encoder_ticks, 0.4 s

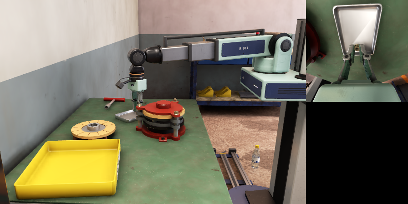R joints -17 87 101 101 0 -87 -30, 681 197 40, 0 0 -100, 74 -67 0, 12. Torso joints 665. Base. Camera 545 1320 401, 6 -96 -28, -100 -6 0
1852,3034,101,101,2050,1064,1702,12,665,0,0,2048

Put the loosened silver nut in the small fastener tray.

1856,3025,102,102,2050,1073,1698,0,665,0,0,2048
